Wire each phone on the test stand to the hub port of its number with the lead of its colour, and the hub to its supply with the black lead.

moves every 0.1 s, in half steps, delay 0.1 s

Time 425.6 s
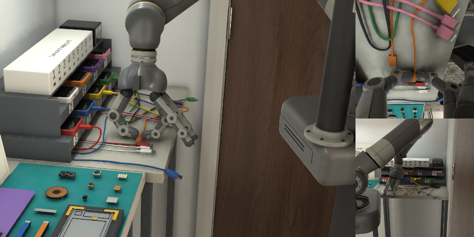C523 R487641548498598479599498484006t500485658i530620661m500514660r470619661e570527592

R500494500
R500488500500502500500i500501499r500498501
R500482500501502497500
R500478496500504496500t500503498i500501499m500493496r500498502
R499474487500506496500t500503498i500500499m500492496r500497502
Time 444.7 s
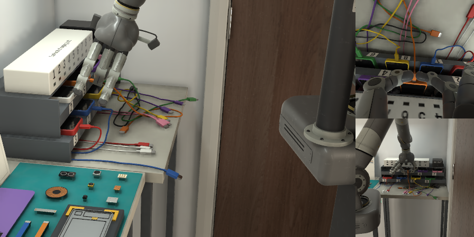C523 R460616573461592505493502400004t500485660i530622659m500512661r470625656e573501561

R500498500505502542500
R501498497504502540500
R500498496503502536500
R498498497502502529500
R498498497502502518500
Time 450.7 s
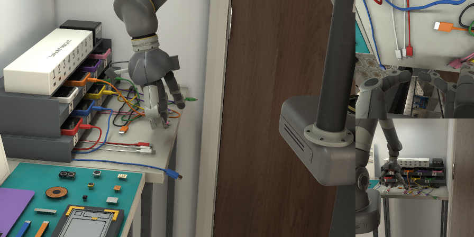C523 R499630542523596485513512598015t500480658i530619662m500518661r470625657e559501540

R499504506
R496510509
R498514508
R501512502
R500508493
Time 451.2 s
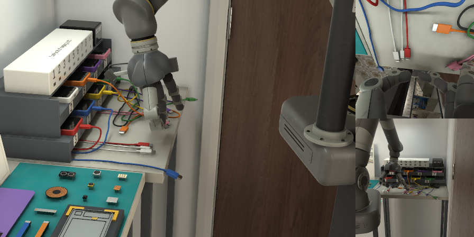C523 R499633544523596485513512598015t500480658i530619662m500518661r470625657e558503541

R499506487
R499508479
R499506472
R498504466i500503497
R497504464
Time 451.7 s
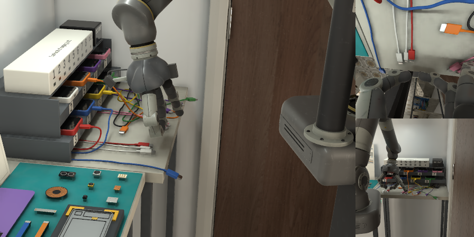C523 R499634538523596485513512598015t500480658i530619662m500518661r470625657e557503539

R497502462i500504497
R499500461i500508492
R500500467i500509491
R499500472i500508491
R500500477i500509490
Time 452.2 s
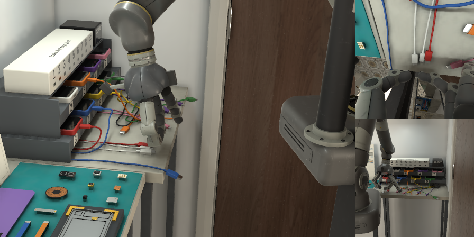C523 R498635529522596486513512598015t500480658i530622660m500518661r470625657e556503535

R500498481i500510490
R500486493i500509490
R500472507i500504496
R501472528i500499500
R504480547i500499501
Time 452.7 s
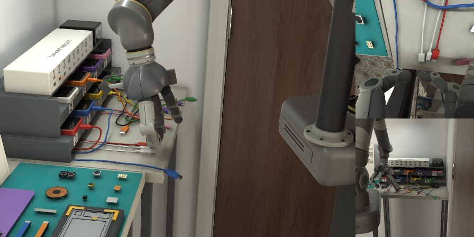C523 R498631527522596485513512598015t500480658i530627655m500518661r470625657e559501535

R507488560
R509492563i500501499
R510494557i500502498
R507496550
R506496539
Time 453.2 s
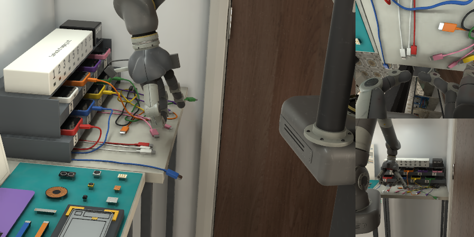C523 R500628543522596485513512598015t500480658i530623659m500518661r470625657e561500540

R504498528
R502498515
hold
hold
hold
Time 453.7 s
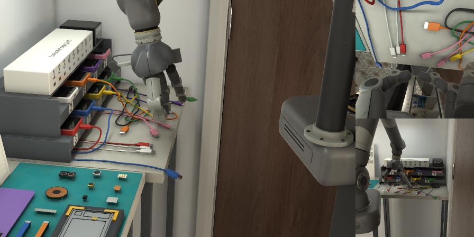C523 R500628548522596485513512598015t500480658i530623659m500518661r470625657e561501541

hold
R502504515504516500500
R502510529509534499500
R501514539509546499500
R503516546511552498500
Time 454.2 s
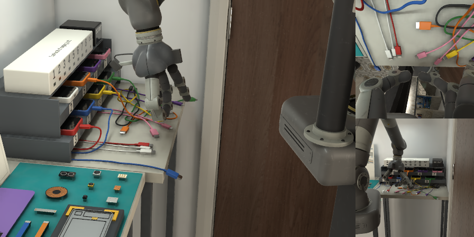C523 R500629552520597486529508595015t500480658i530623659m500518661r470625657e561501542

R503516550512556497500
R503516550514556496500
R503518546511550495500
R502522537510542496500
R500528523505526497500
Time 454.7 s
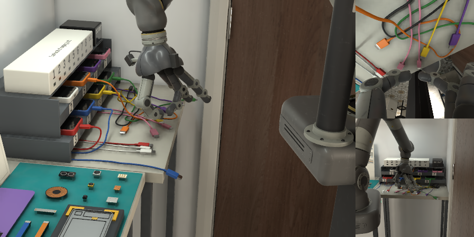C523 R501634565517598486572497569015t500480658i530623659m500518661r470625657e558503543

R501530509503510498500
R499526503
R500518500501498502500
R495508503501492502500
R489504505500484500500
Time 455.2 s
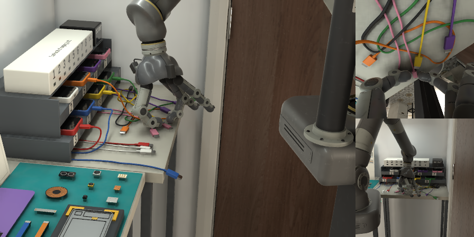C523 R501641567517598487577495564015t500480658i530623659m500518661r470625657e554506544

R484500508500482500500
R486500511500482500500
R493498507
hold
R503500498
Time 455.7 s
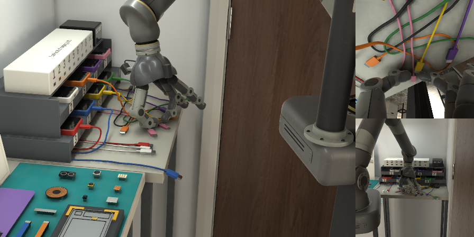C523 R498641569519598489568495573015t500480658i530623659m500518661r470625657e552508545

R508502497m500499499
R511502498
R511500498
hold
hold
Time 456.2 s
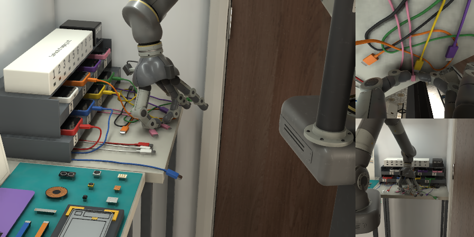C523 R500641568519598489568495573014t500480658i530623659m500517660r470625657e553507545

hold
hold
hold
R501500497500492500500t500505500i500502498m500495500
R501500497500484500500
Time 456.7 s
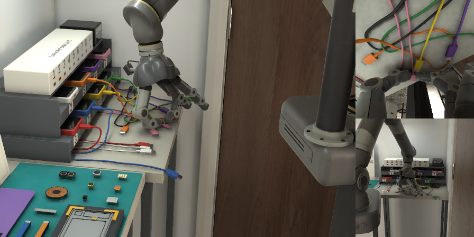C523 R500641569519598490568495573014t500480658i530623659m500517660r470625657e553507545

R501502497t500505500
Rt500504500m500495500
Rt500499500m500499500
Rt500502498i500501499m500495497r500497502
Rt500503498i500499500m500494497r500495504
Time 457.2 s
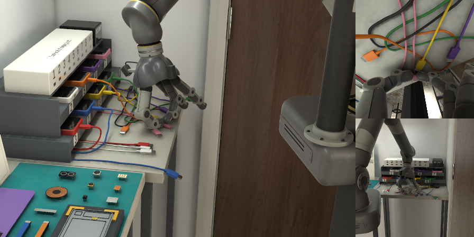C523 R500641568519598491563495578006t500484658i530622659m500513660r470625657e553507545

Ri500499501r500495505
hold
Rt500504498i500501499m500493497r500495504
R500496500r500498501
R500490500t500505498i500498501m500492496r500499501
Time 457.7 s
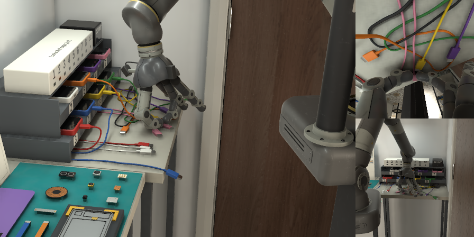C523 R500641568519598491563495577006t500484658i530620662m500513660r470617664e553507545

R503484498t500505497i500496503m500491495r500502498
R507480496500498500500t500506497i500493505r500501499
R511478495503490493500i500492506m500490495r500498501
R514478496504484488500t500507496i500492505m500489494r500493505
R510486496502488492500i500492505m500488494r500492505
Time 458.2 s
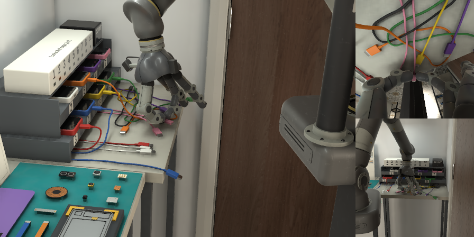C523 R502636567523597493559492580005t500484658i530612667m500512660r470614665e555505542

R504494500500496496500t500508495i500493504m500487493r500493505
Rt500509495i500493504r500495503
Ri500494503m500486492r500495503
Ri500495503r500497502
Rt500510494i500496502m500485491r500496502
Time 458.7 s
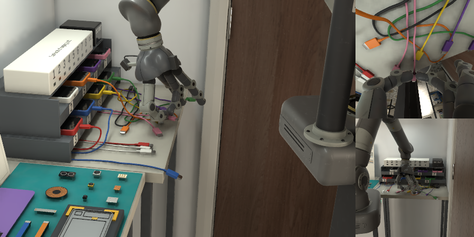C523 R502635567526596494556490582005t500484658i530602673m500512660r470605672e555505542

hold
Rt500511493i500496502m500483490
Rr500496502
hold
R504498502500498500500i500498501r500496502
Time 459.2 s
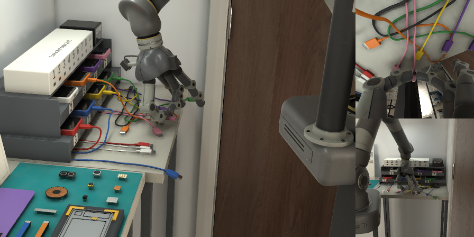C523 R502635567526596494556490582005t500484658i530597675m500512660r470600674e555505542

R516494511500488496500
R532488520499478491500
R542482530500470488500i500499500r500498501
R551476539500462486500m500482489r500498501
R553472554505448485500t500512492m500481488
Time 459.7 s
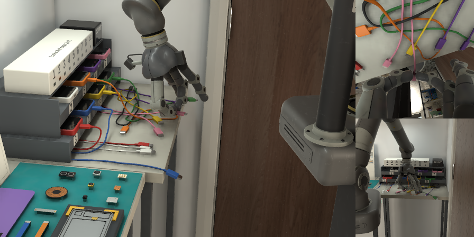C523 R510632573533594500539487591005t500484658i530595676m500512660r470597676e558503543

R548470569510434489500t500514492m500479487
R535468582512424497500t500515491m500477485r500499500
R520468592514416503500
R503468595511410507500t500515490r500499500
R490470589509408511500
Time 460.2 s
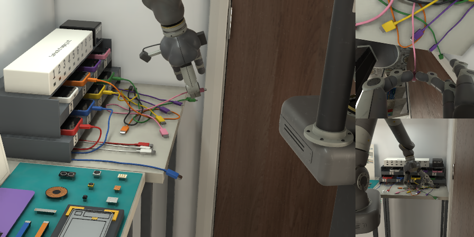C523 R519624595525592530471477593004t500484659i530595676m500512660r470595676e571495541

R476472579506410513500
R464474567503414512500
R463478554504426510500
R466484540501438506500
R466486533500442504500
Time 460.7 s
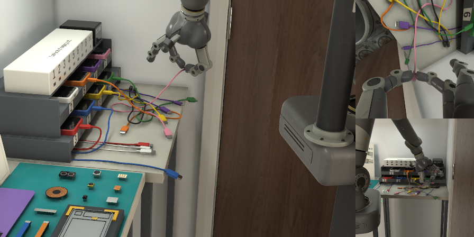C523 R510617613489592539416470546004t500484659i530595676m500512660r470594676e582492545

R464486530500442504500
R461488524501442502500
R461490520500440500500
R458492519501438497500
R455492519505434497500
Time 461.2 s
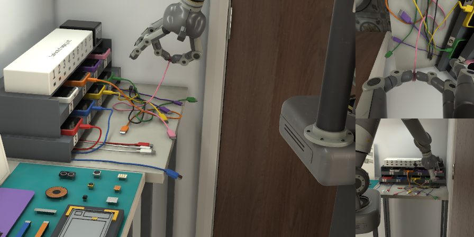C523 R499614620470592527405471494004t500484659i530595676m500512660r470594676e587494557

R450494515505428497500
R444496516507420493500
R442498520511414488500
R442504517515414486500
R447506514520420487500
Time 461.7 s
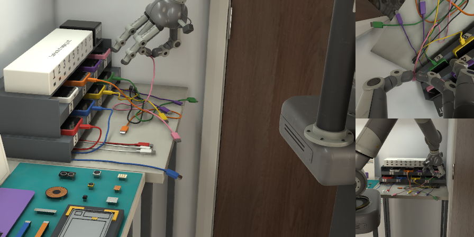C523 R485613624465593509433483428004t500484659i530595676m500512660r470594676e586505577

R454508513520430490500
R458506512515440490500
R461508513509452492500
R467506511507464493500
R480504506504478495500
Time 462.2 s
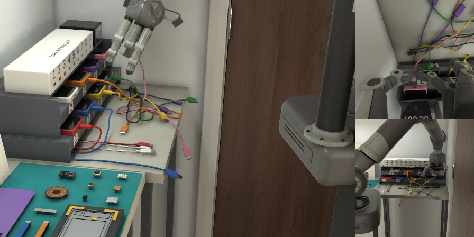C523 R473615627471596503484499401004t500484659i530595676m500512660r470594676e577517587

hold
hold
hold
hold
Ri500513493r500513493
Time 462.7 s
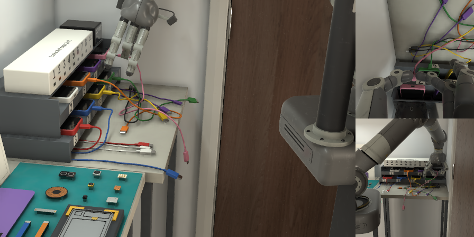C523 R471616627472596503490500400004t500484659i530595676m500512660r470594676e576518587

Ri500514493r500514493
Ri500514492r500514492
Ri500513491r500513491
Ri500513491r500513491
Ri500512491r500513490
